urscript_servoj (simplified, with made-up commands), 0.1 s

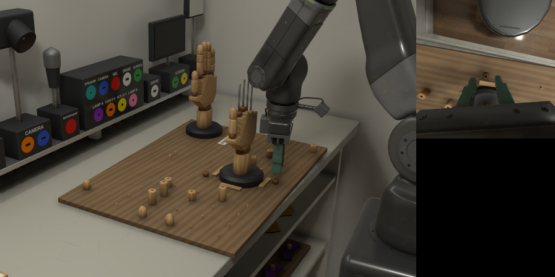R joints 18 36 113 0 32 -30, 378 -175 61, 0 0 -100, -20 98 0, 34. Torso joints 480. Base. Camera 55 940 585, 38 -85 -38, -91 -42 3
servoj([0.3215, 0.6273, 1.9661, 0.0017, 0.5509, -0.5277])
rq_move(176)
set_torso([0.480])
set_base([0.000, 0.000, 0.0000])

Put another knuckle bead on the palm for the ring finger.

servoj([0.3218, 0.6516, 1.9710, 0.0014, 0.5190, -0.5289])
set_base([0.000, 0.000, -0.0001])
